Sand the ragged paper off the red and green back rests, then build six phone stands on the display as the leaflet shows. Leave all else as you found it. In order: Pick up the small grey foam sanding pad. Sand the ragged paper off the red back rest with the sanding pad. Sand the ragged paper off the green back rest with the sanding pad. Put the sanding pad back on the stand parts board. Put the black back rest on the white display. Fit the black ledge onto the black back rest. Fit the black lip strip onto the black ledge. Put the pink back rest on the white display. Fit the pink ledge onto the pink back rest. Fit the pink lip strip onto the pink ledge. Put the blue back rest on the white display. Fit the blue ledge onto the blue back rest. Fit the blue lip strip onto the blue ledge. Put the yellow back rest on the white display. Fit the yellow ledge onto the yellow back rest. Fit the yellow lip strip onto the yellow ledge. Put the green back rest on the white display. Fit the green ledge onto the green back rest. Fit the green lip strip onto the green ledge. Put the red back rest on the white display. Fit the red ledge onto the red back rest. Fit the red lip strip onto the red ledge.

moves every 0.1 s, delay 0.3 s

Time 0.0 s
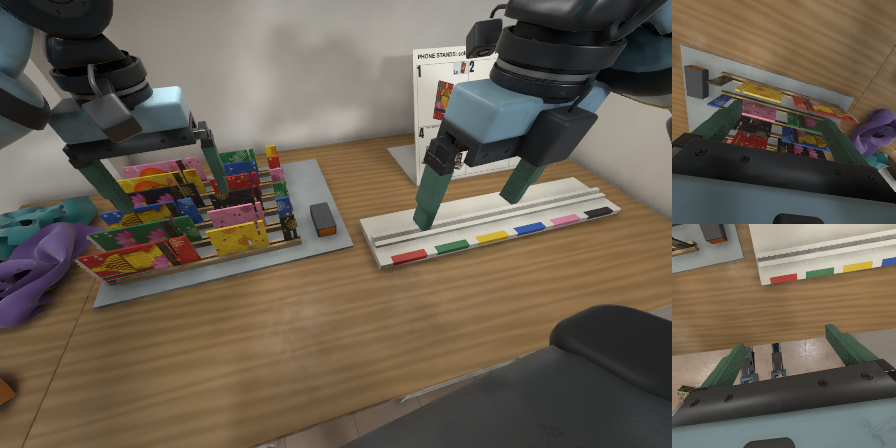C547 R536550301501600500594499535110e603531309 L444558314500600500406500465110e397533260

hold
R500497500 L500497500
R500491500e501490498 L500491500e504500502
R500484499e502481496 L500483499e504492500
R500477499501500500500e502477496 L500476499501500500500e504480498
R500473500e500476497 L500473500e504476498
R500473500e499476497 L500473500e505475498
R500477500e500478497 L500477500e504477498
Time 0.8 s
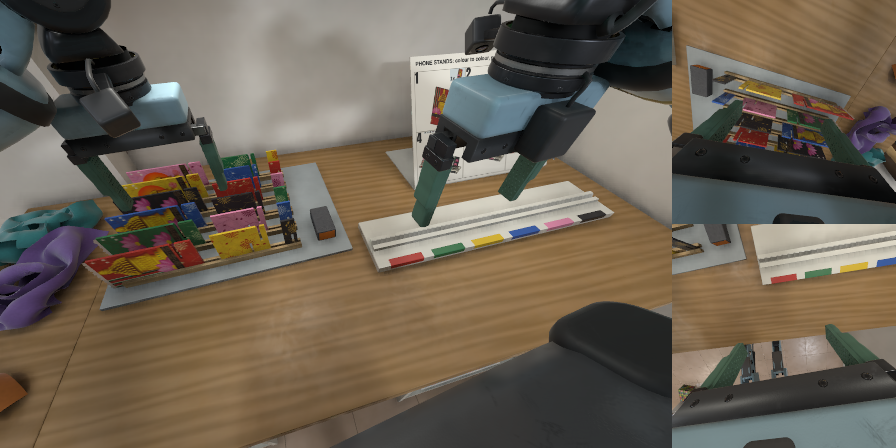C547 R535549302501600501594499535110e602530309 L443557316500600500406500465110e398535262

R500478500e501478497 L500478500e503478498
R500479500e501479497 L500480500e503479498
R500481500e501480497 L500481500e503480498
R500485501e502483497 L500486501e503483498
R500493501499500500500e502489497 L500494501499500500500e502489498
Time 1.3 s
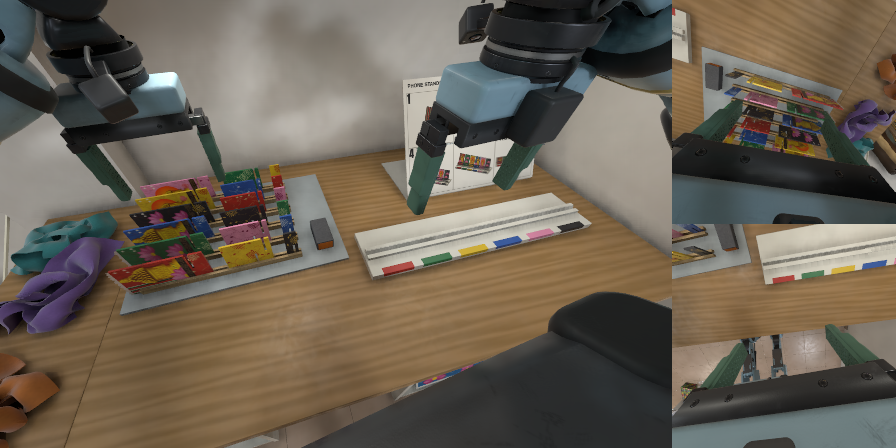C547 R534548305501600501594499535110e601529311 L442556319500600500406500465110e399534264

hold
R500501500 L500502500
hold
hold
R500499500
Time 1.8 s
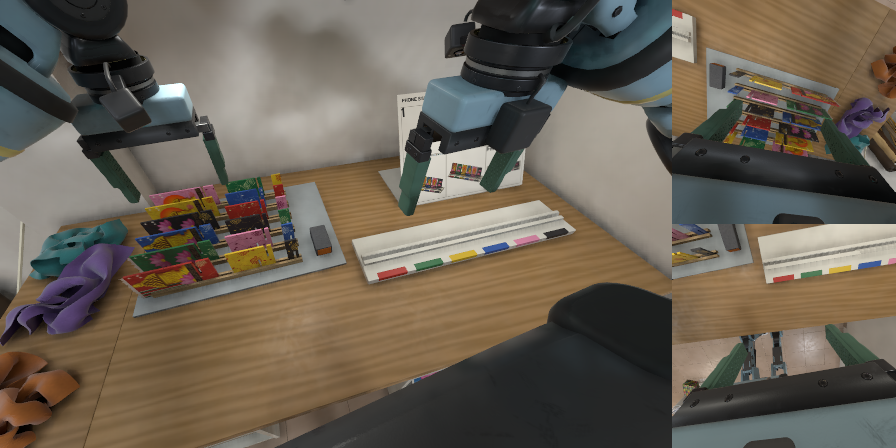C547 R533552308501600500594499535110e601531312 L441560321500600499406500466110e399537266

B500501502
B501505507
B502511514
B504516522
B505521529
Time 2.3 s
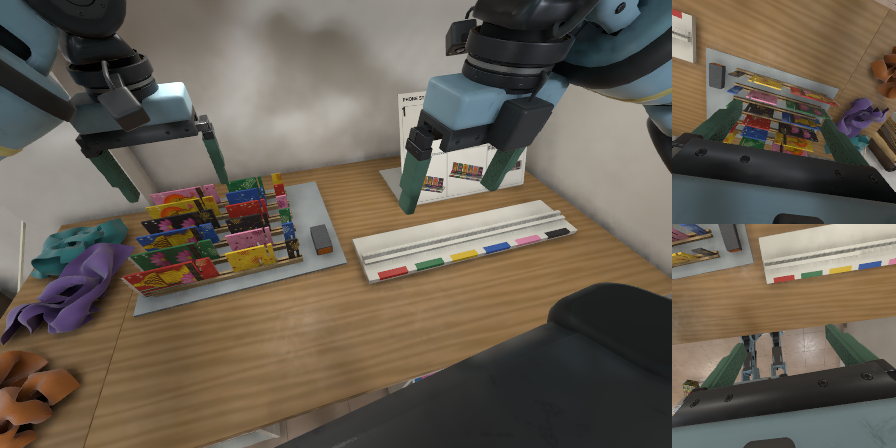C547 R533551308501600500594499535110e600531312 L441559321499600499406499466110e398536265

B505526535
B505530539
B505532543
B506534547
B506535548
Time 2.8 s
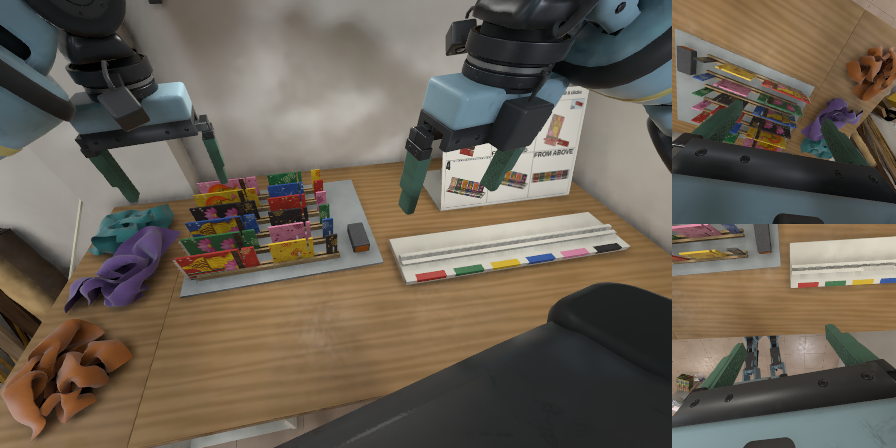C547 R533551308501600500594499535110e601531312 L441559321500600499406499466110e398536265

B506535548
B506535548
B506534546
B506531542
B505527537
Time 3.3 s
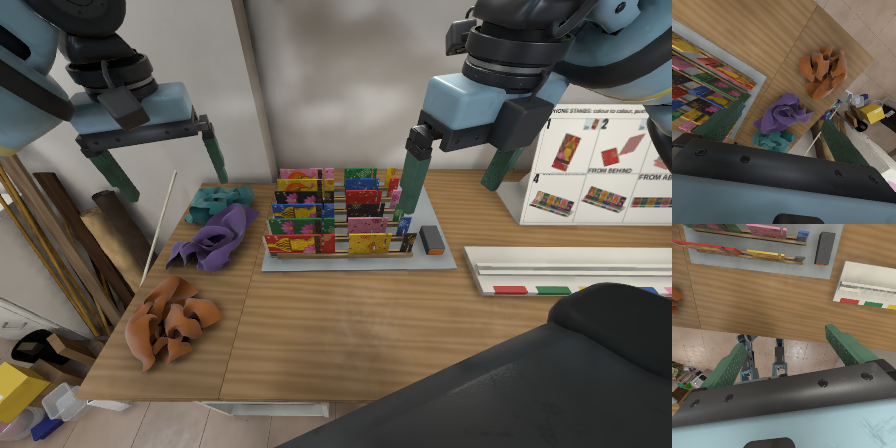C547 R533551308501600500594499535110e601531312 L441560321500600500406500466110e398536265

B505523532
B504519526
B503514520
B502509512
B501503506
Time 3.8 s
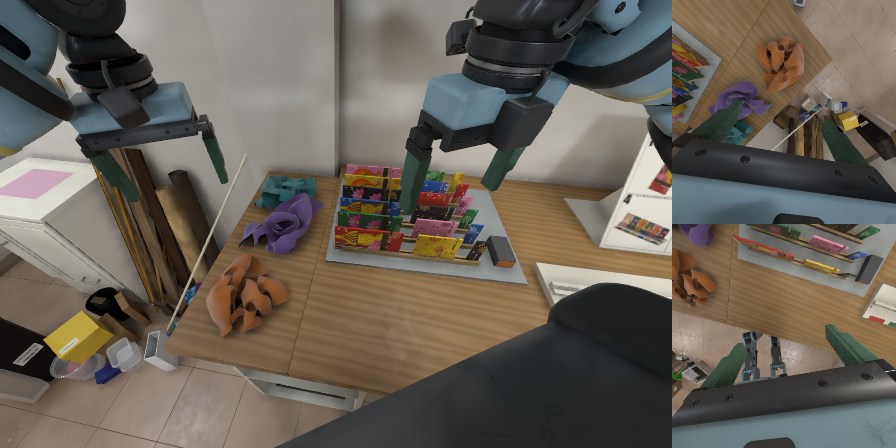C547 R533551308501600500594499535110e601531312 L441560321500600500406500466110e399536266

B505499511
B511498524
B515498532
B513498528
hold
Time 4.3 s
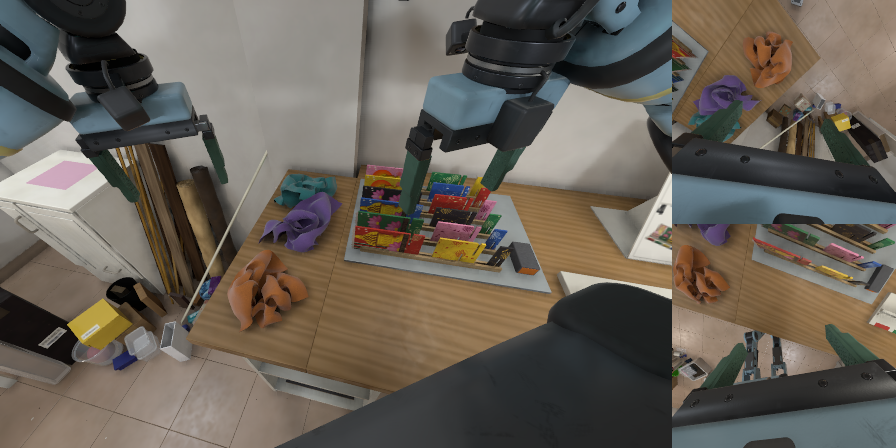C547 R533551308501600500594499535110e600531313 L441559321499600500406499466110e398536266

hold
hold
hold
hold
hold
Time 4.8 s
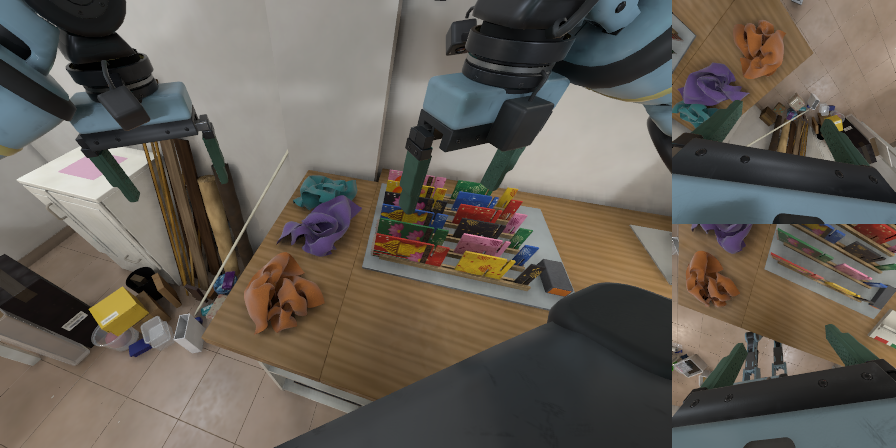C547 R533551308501600500594499535110e600531313 L441559321500600500406500466110e398536266

hold
hold
hold
R499501499499501501500
R498501497498502502500
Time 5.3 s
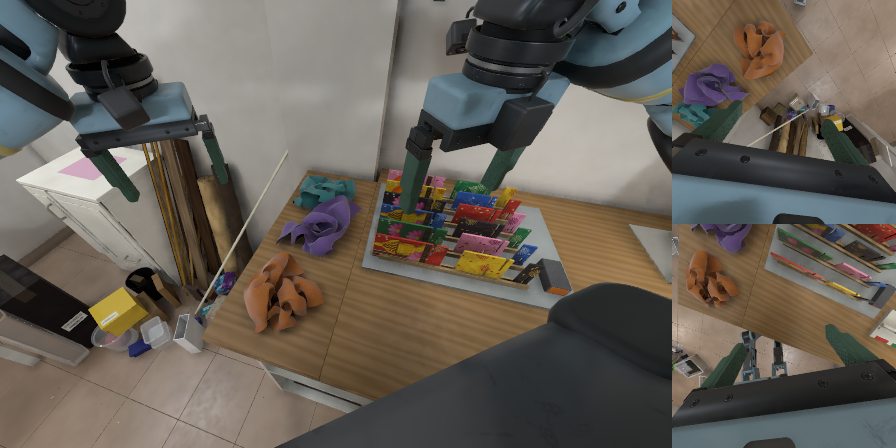C547 R533551308501600500594499535110e601531312 L441559321500600500406500466110e398536266

R497501494497503503500
R495502492495504504500
R493502490493505505500e505501498
R492502488491507506500e507500497
R491501486490508507500e508501496
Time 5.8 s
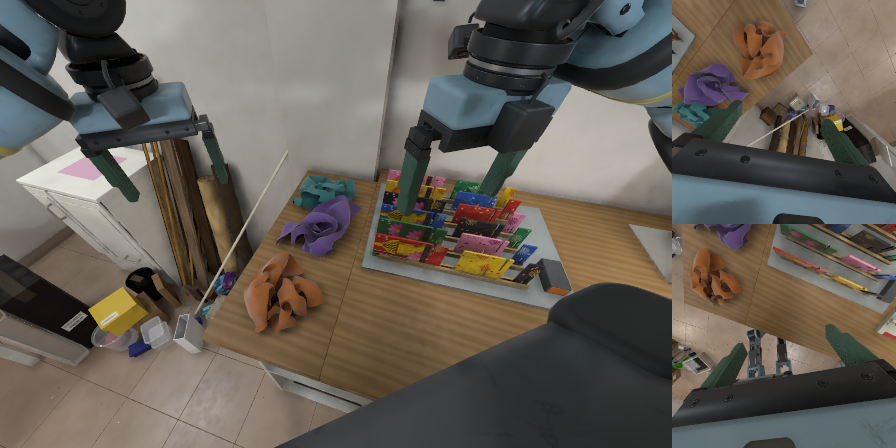C547 R532552305496600495595505530110e602532312 L441559321500600500406500466110e399536266

R489499484488510508500e509502496
R488497482486512509500e510502494
R486496481484513509500e511502494
R485493481483514509500e511503494
R484489480480516509500e513504493
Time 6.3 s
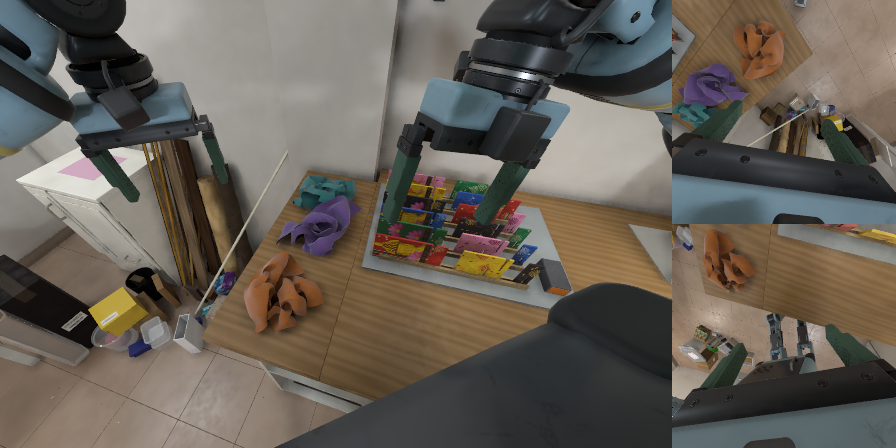C547 R526552297480595476597523510110e606533309 L441560321500600500406500466110e399536266

R484486480477518509500e514504491
R483482482475519509500e514503491
R482477485473520509500e513504490
R482473489471521508500e514505490
R483469494468523507500e516505488
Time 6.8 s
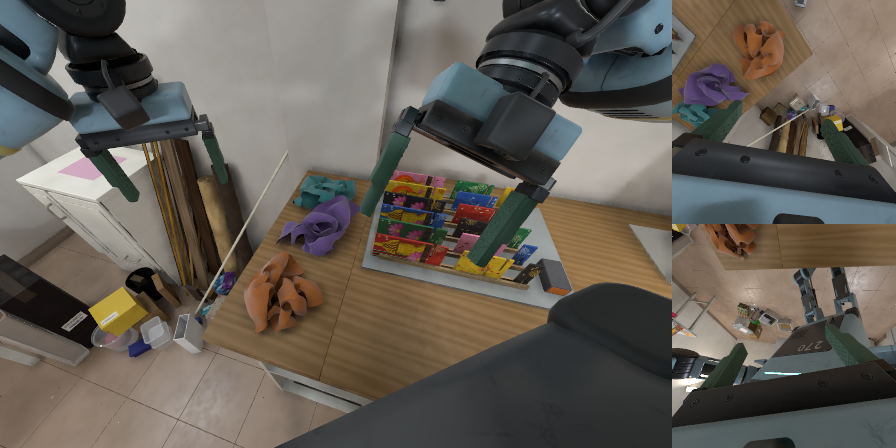C547 R517545286454575453588534468110e613534305 L441559321500600500406500466110e398536266

R484466500465523507500e514505488
R486464507463523507500e514505487
R488464515461524506500e517505485
R491464524459524506500e515504485
R495466532457524506500e515505484
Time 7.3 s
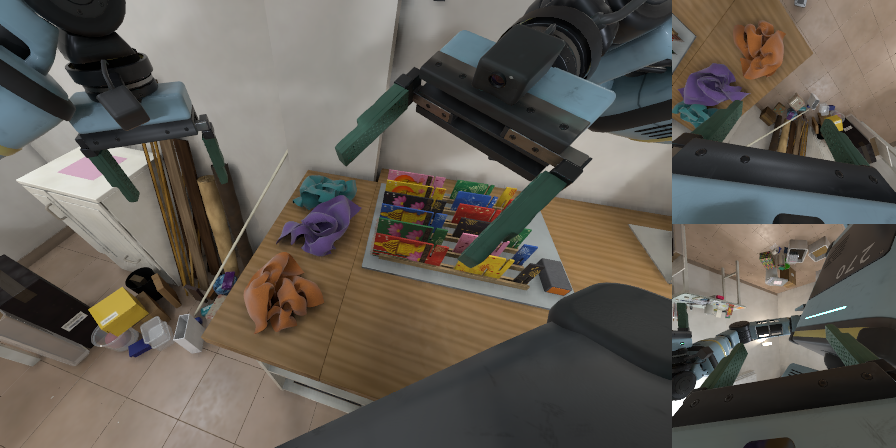C547 R508528284423533446559507420110e620537299 L441559321500600500406500466110e399536266

R500470540455524507500e515505483
R505476547454523507500
R510483553453523508500
R516490556453523509500
R523499559453523509500
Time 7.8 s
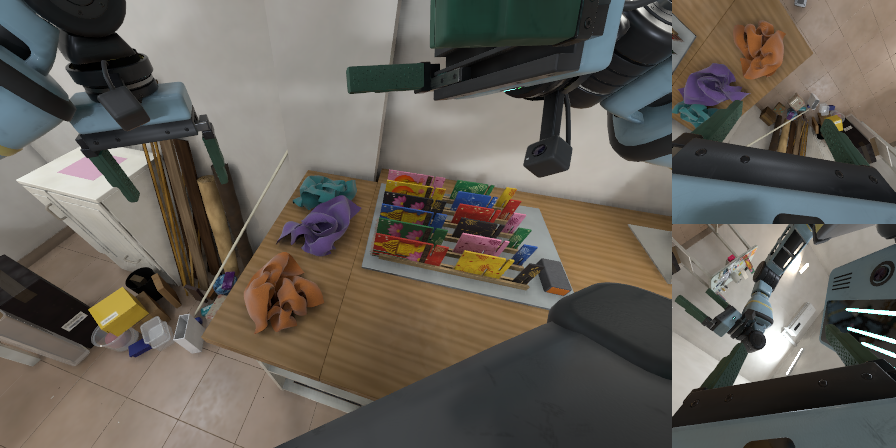C547 R506510303403489479523440424110e628539290 L441560321500600500406500466110e399536266

R528509558453522510500
R533518556454522512500
R538527553454523512500
R542535547455524512500
R545542538457524512500
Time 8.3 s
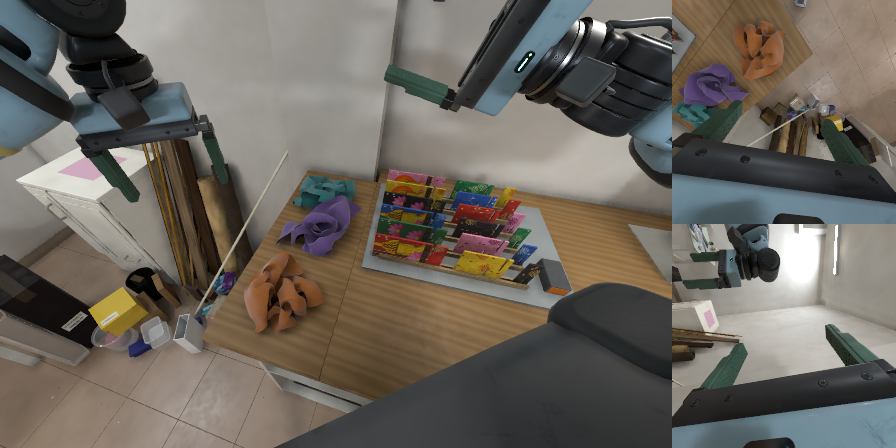C547 R519512335410479538520402493110e635541280 L441560321500600500406500466110e399536266

R547548530459524513500
R548552522460524513500e508503482
R547553512463524512500e507503483
R545553503465524511500e507503484
R543552495466524510500e505502485
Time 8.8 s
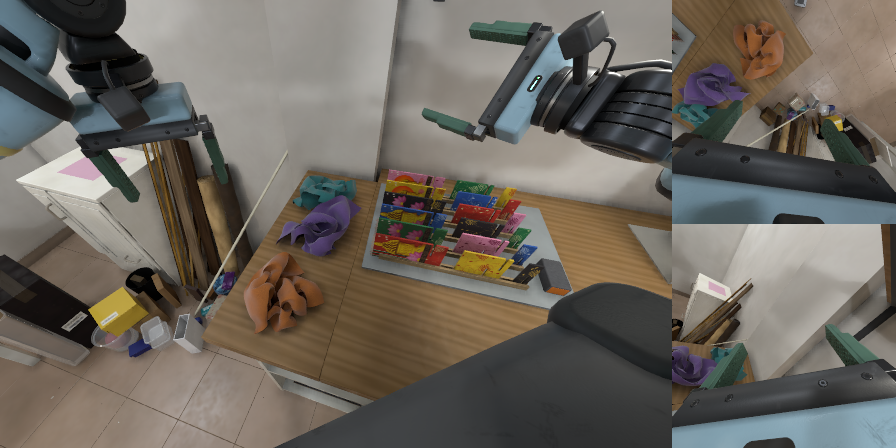C547 R544536355440512579553432550110e640542269 L441559321500600500406500466110e399536266

R542553488467524509500e504502486
R539550481470524509500e504503485
R537545476471524509500
R534542472472523509500
R530537470474523508500
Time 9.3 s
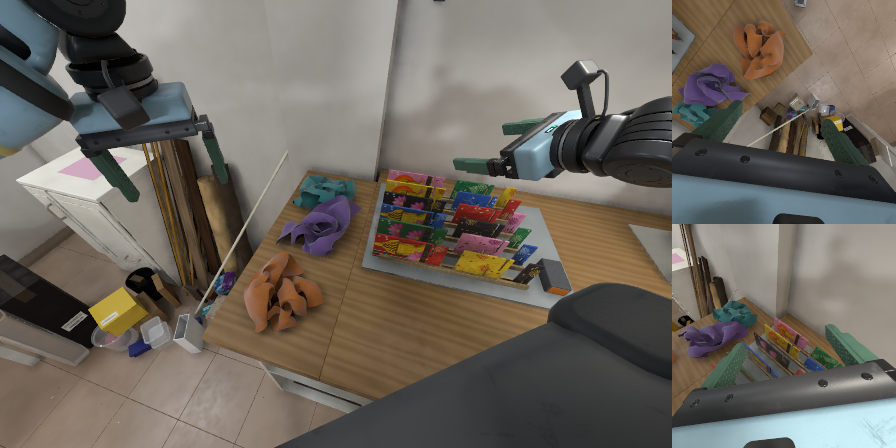C547 R568565351471555578587480546110e643544259 L441559321500600500406500466110e399536266

R526531469477522507500
R521526471480520507500
R517521474483518506500
R514516477486515504500e501502492
R511512480488513503500e501503494
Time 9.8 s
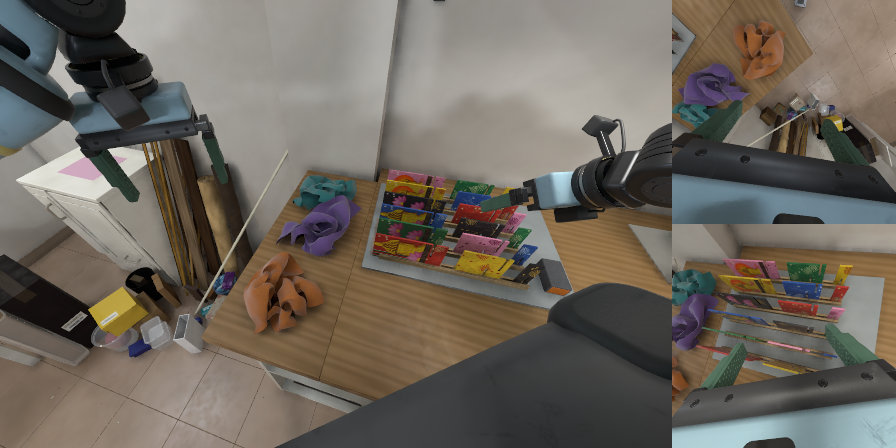C547 R584584334488584554599509507110e644543251 L441559321500600500406500466110e399536266

R509510483490511503500
R507508487493508502500
R504506490495506501500
R502502494496504500500
R501501498
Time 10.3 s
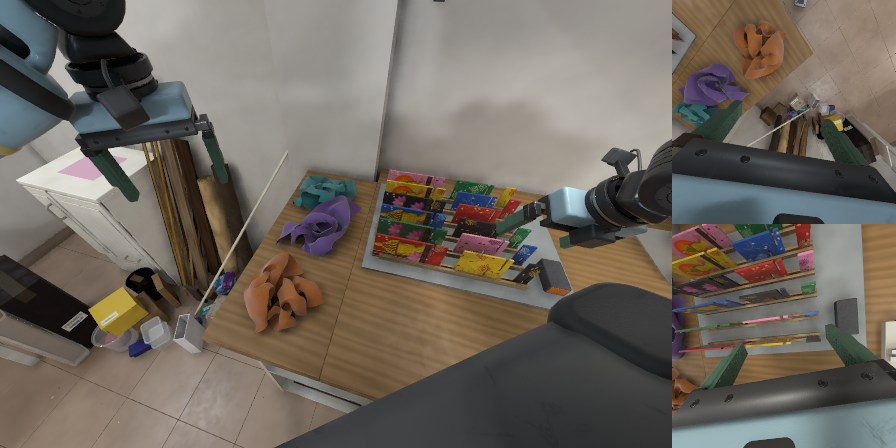C547 R590591324493593537597515481110e645543247 L441560321500600500406500466110e399536266

hold
hold
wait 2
L501500502501502500500
L503499504503504499500
L505499506505506499500
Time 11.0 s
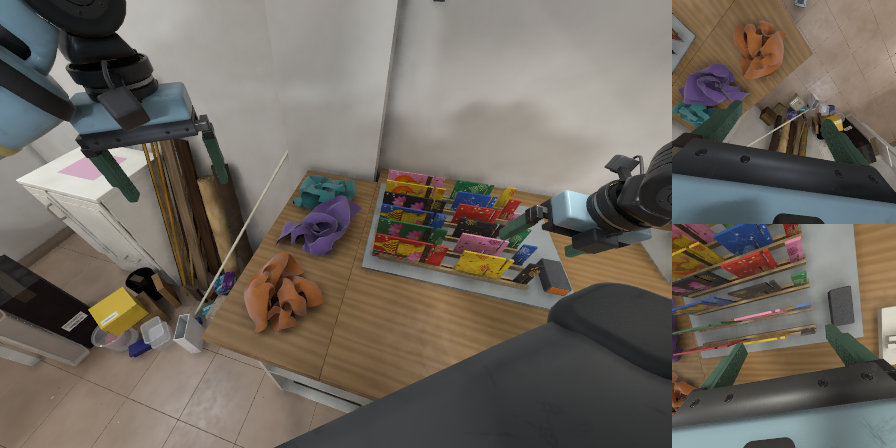C547 R590592322495594534596514477110e645543247 L441559321500600500406500466110e399536266

L507498508507508499500e498496498
L509497511509511498500e496493497
L510496513510514498500e497493497
L512495514512516499500e498494498
L515491517515518499500e497492497
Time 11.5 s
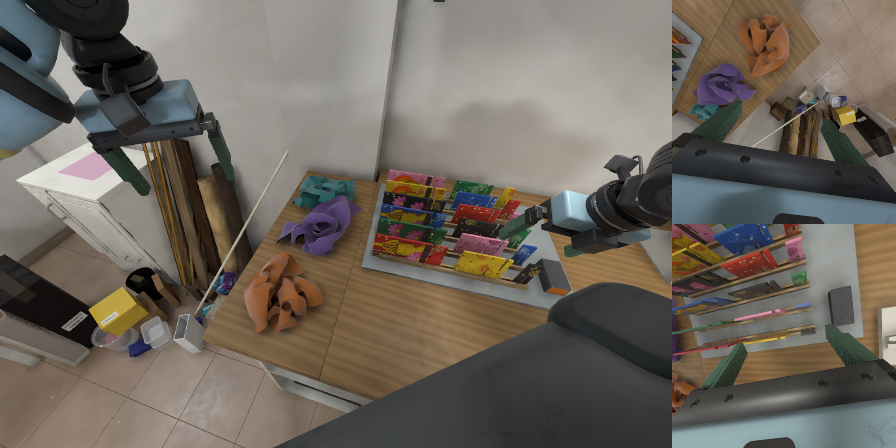C547 R590592322495594534596514477110e645543247 L445558325503599511402505479110e398534265

L516493517516520500500e496496497
L518488517518523501500e496492496
L520485517519525502500e496489495
L522483517521526503500e496490495
Re501503499 L525483515523528505500e495492495
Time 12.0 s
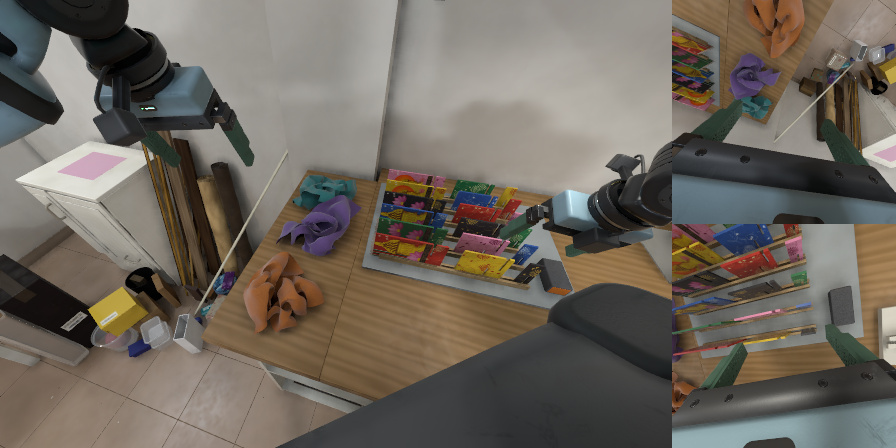C547 R590592322494594534596514477110e645543247 L453554334511593535402505518110e396531263

R500500500 L527480513525529506500e495492495
L526479512526529508500e495492494
L523477514528528510500e495492494
L519480518530526513500e497494496
R500500500 L515482521533524516500e498498498
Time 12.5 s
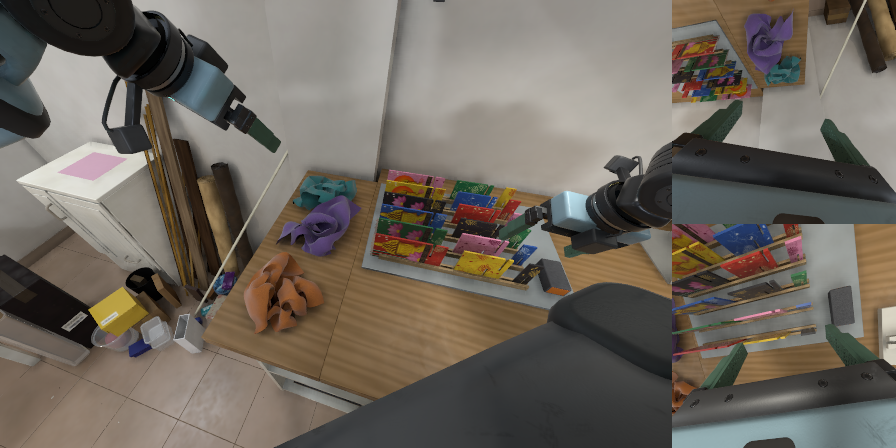C547 R590592322495594534596514477110e645544247 L467544342529573562426477563110e394526260

L513483520534523518500e497501498
L514483515535523519500e497501498
L515484509535522520500e497498497
L516486504535522522500e497498497
L517490499536522523500e497501498
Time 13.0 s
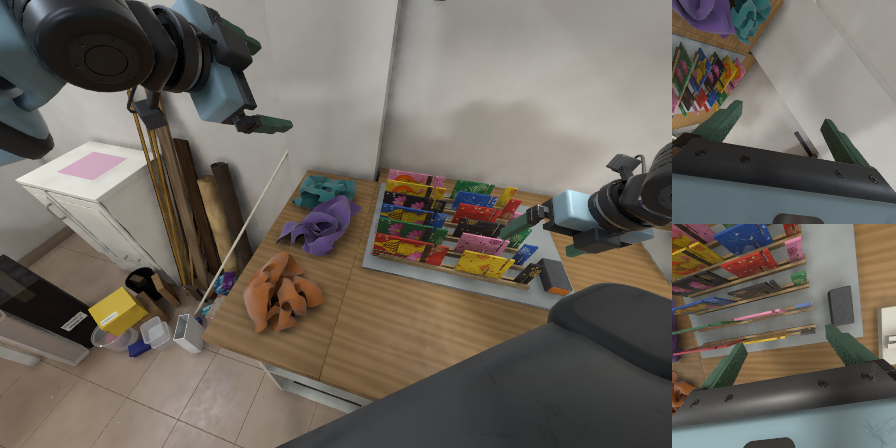C547 R590592322495594534596514477110e645544247 L476533352546540579474421555110e393524259

L516495496536521523500
L515502494535519523500
L513506491534519523500
L512512487532519523500
L511515483531519522500
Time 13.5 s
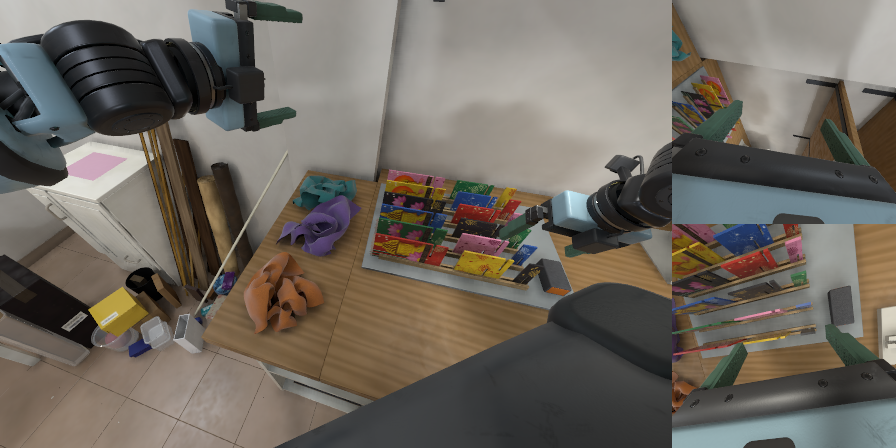C547 R590592322495594534596514477110e645544247 L485530352567511573526404491110e392525258

L510520481529519521500
L508523479527518519500e498503500
L506525478525518518500e499502500
L504525478523518516500e500501500
L502525478520517514500
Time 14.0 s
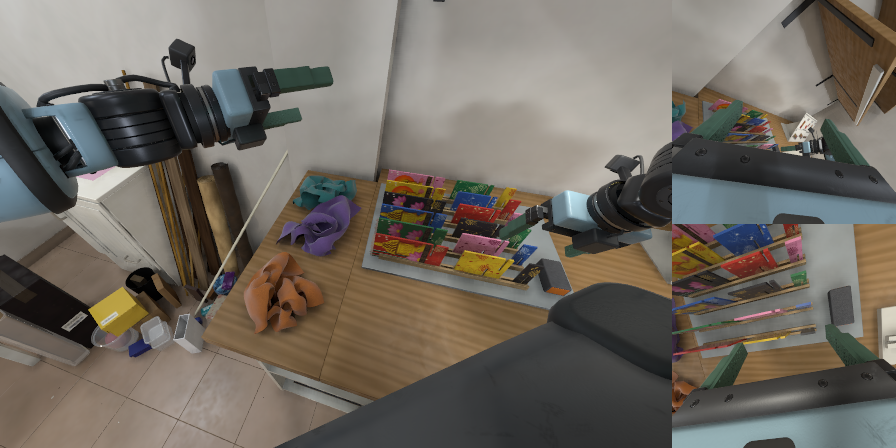C547 R590592322494594534596514477110e645544247 L491539342587507549544444430110e391526258

L500523480517515512500
L498524482514513511500
L498520484512512509500e500497500
L498517486509511507500
L498513489507508505500
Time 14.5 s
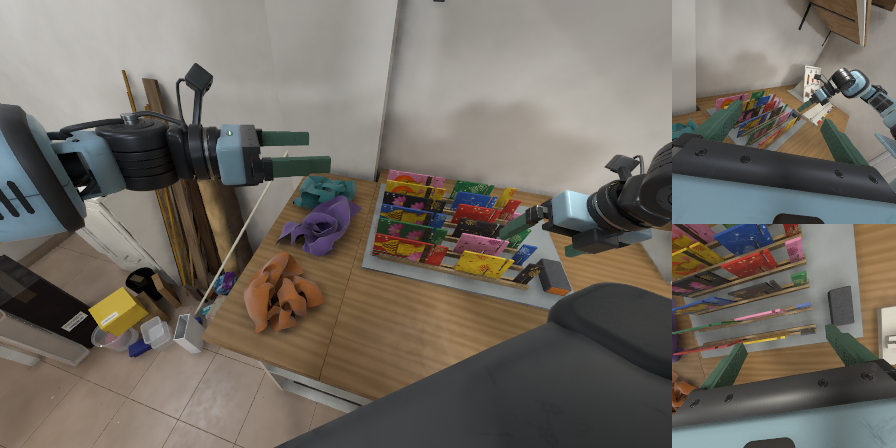C547 R590592322494594534596514477110e645544247 L491553331595517526528485405110e390528258

L498509492505506504500
L498506495503504502500
hold
hold
hold
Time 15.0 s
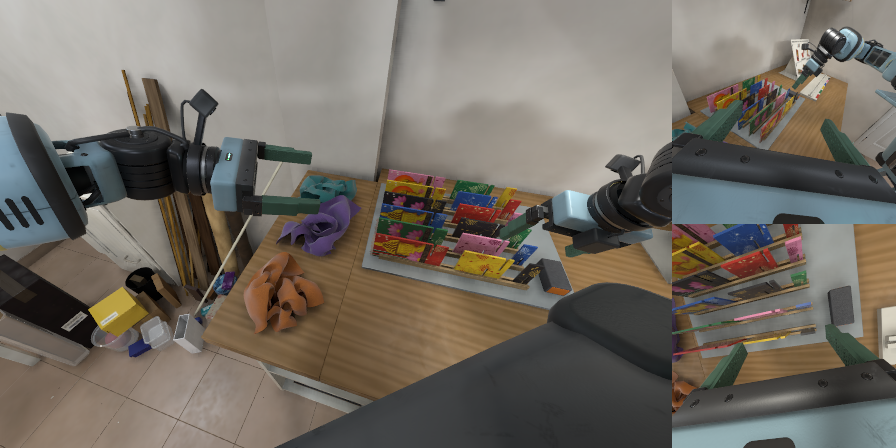C547 R590592322495594534596514477110e645544247 L490559325596523514514500401110e391528258

hold
R512504500496500500460
R526509501491500499500
R538513502486500498500
R544515502484500497500
R544515501483500497500
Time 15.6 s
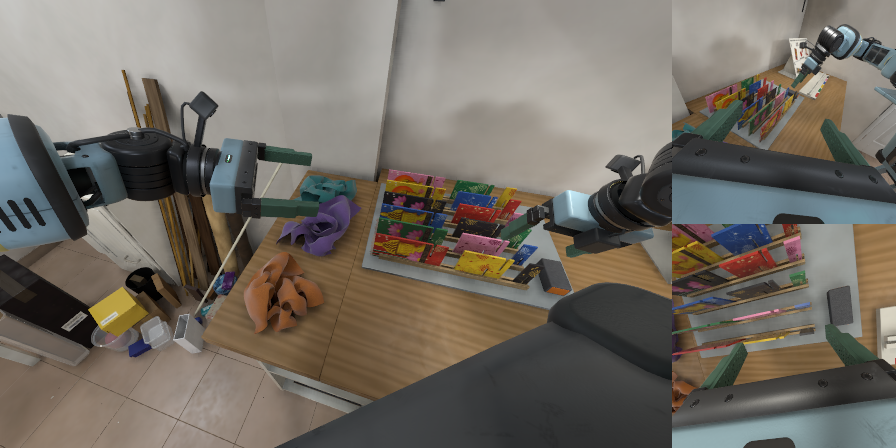C547 R594593322495595530596513477096e645543246 L490559325596523514514500401110e391528258

R539516500484501497500
R526523501490501498500
R514530501
R506530500e500504502
R501524500
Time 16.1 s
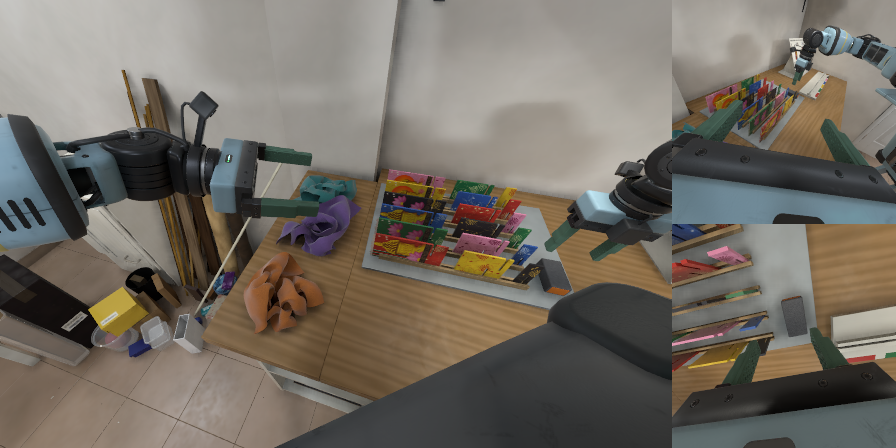C547 R616602323499600501597501474070e644541252 L490559325596523514514500401110e390528258

R499513500
R500504500
hold
hold
R499510500
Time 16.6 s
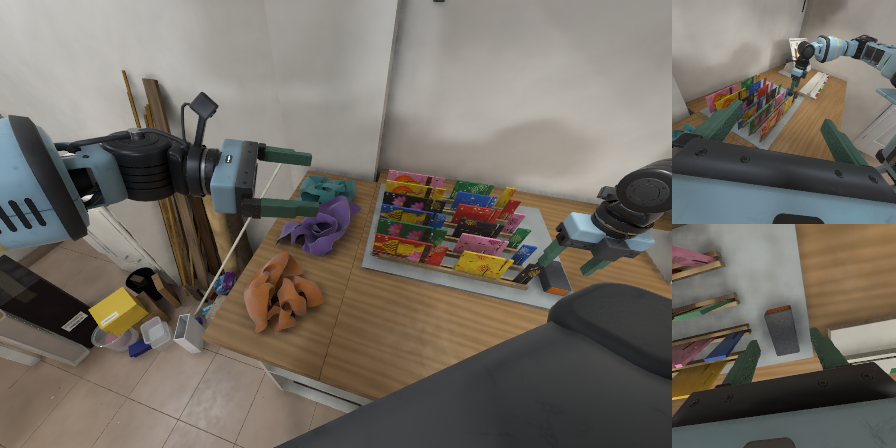C547 R618614323500600500597500474070e644543253 L490560325596523514514500401110e390528258

R498520499500499500500
R499522499
R500519500
R500511500
hold
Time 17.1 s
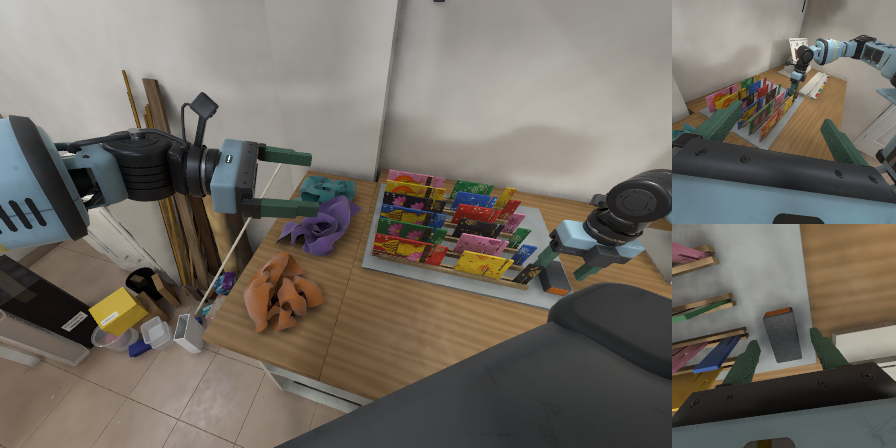C547 R618621323500600500597500475070e644543255 L490560325596523514514500401110e390528258

R500500500
R500500500500500500460
R500500500500500500460
R500500500500500500460
R500500500500500500460
R500500500500500500490
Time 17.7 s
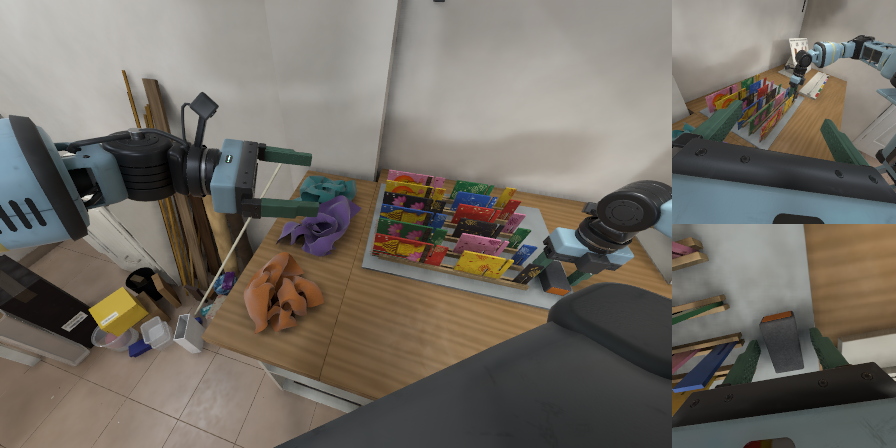C547 R618624323500600500597500475056e644543256 L490560325596523514514500401110e390528258

R500500500500500500490
R500500500500500500490
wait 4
R500490500
R500478500
R500468500
R501461500e501501492
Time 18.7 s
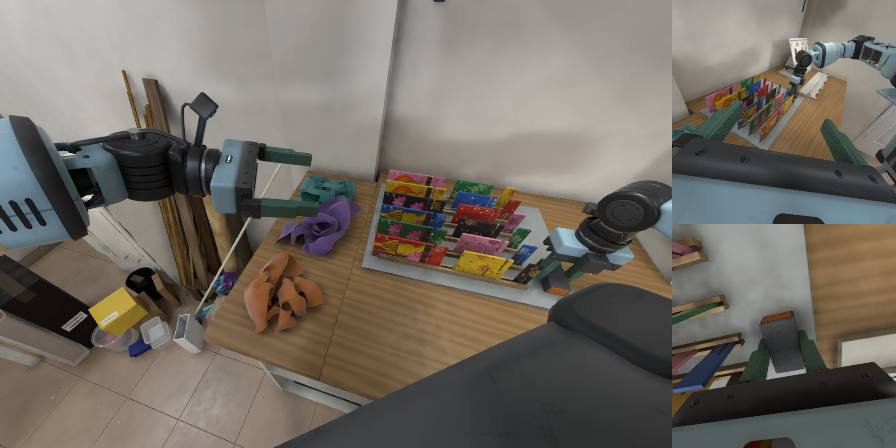C547 R618622323500600500597500475039e644543255 L490560325596523514514500401110e390528258

R500455500e501502493
R497451500e501500495
R489452501500500501500e499499505
R478458501499499502500e498501512
R465467502500497504500
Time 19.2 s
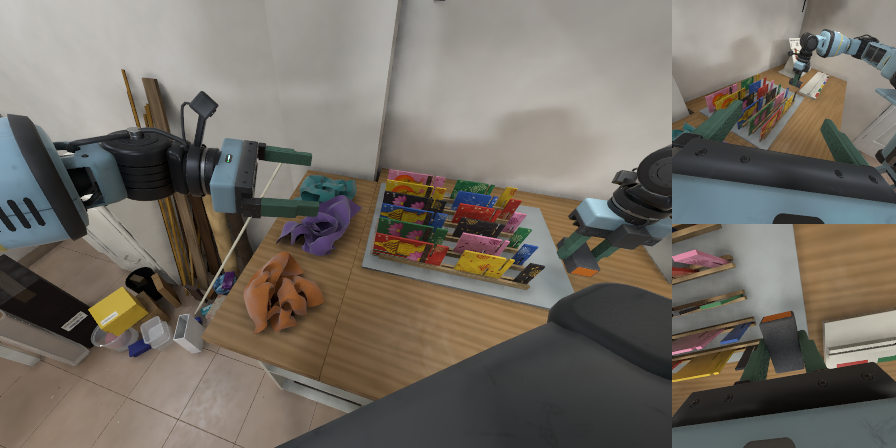C547 R618599323500600501597500475039e644542251 L490559325596523514514500401110e390528258

R455477502500495507500
R450483502500494508500
R449485503500494507500
R449485503500494507500
R450485502500495507500
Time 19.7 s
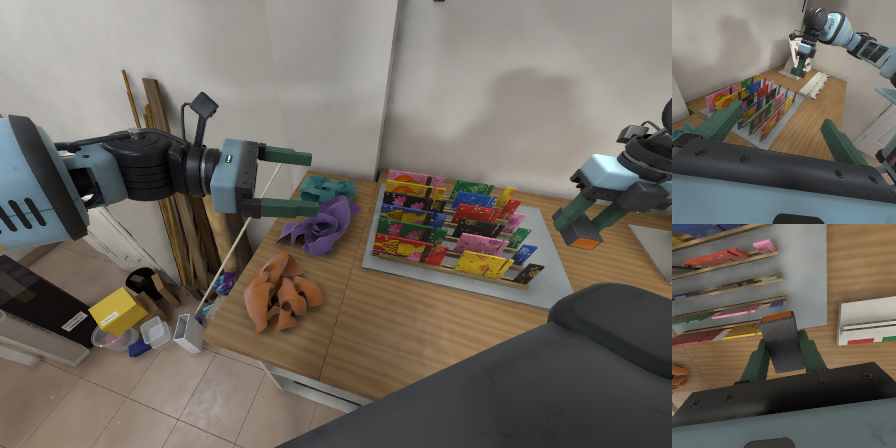C547 R598583324491600501598509481039e643542260 L490559325596523514514500401110e390528258

R450485502500495507500
R449485502501495507500
R449486502501495507500
R450485502500495507500
R450485503500495507500e480494532
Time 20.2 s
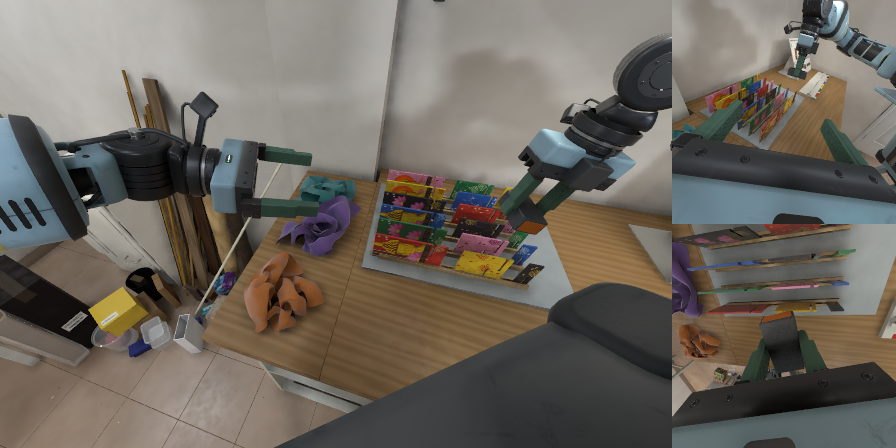C547 R570574325478598500597521491039e636541277 L490559325596523514514500401110e390528258

R450485503501495507500e479493531
R450485502501494507500e476494530
R450485501500494507500e474496530
R450484502500495507500e472492528
R450485502500495507500e470495527
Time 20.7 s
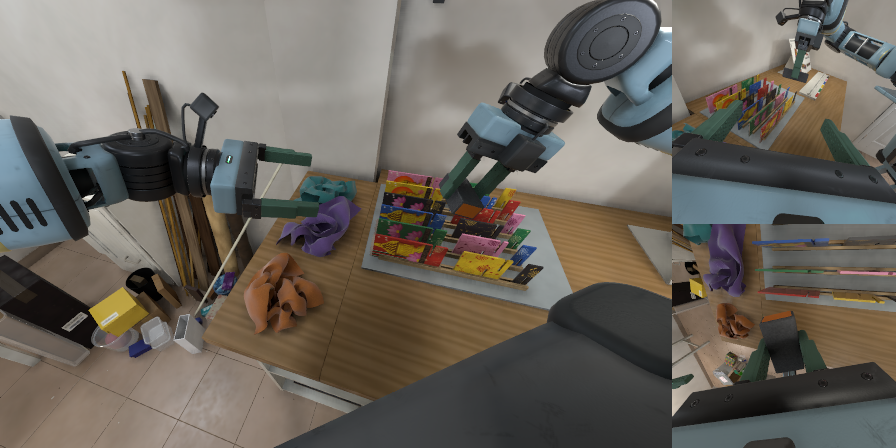C547 R542566326466594497594534502039e624539295 L490560325596523514514500401110e390528258

R451485502501495508500e470496524
R454489501501495508500e473498520
R462498500501496505500e476498516
R470509500500498502500
R478514499
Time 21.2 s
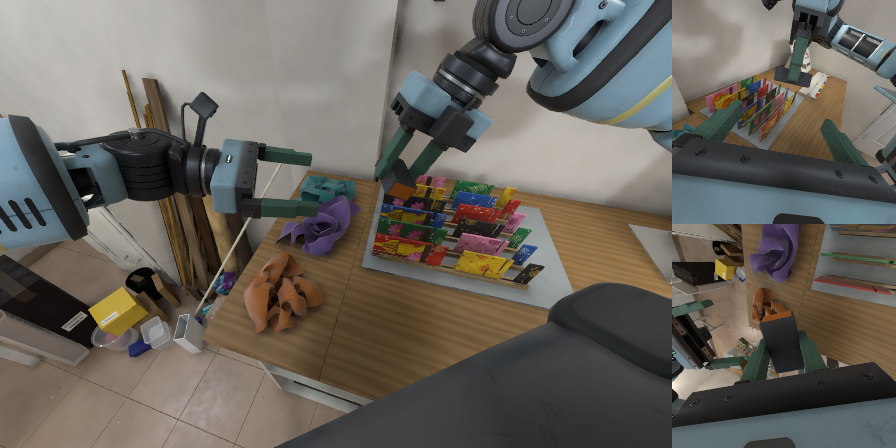C547 R514558327454589494588546511039e608536309 L490559325596523514514500401110e391528258

R486517499
R494512499
hold
R500500500
hold
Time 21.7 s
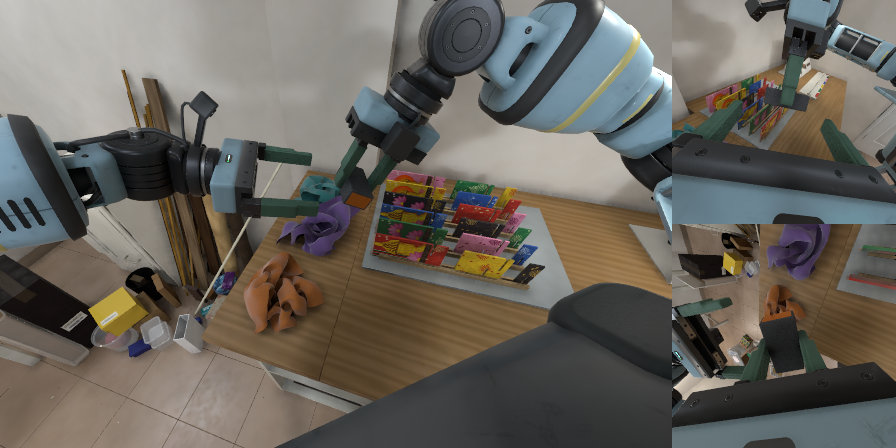C547 R504564327453588493587548513039e601538313 L490559325596523514514500401110e391528258

L501500500
L508502500500500501500
L515505500500501502500
L519505501
L520505502
L520505503
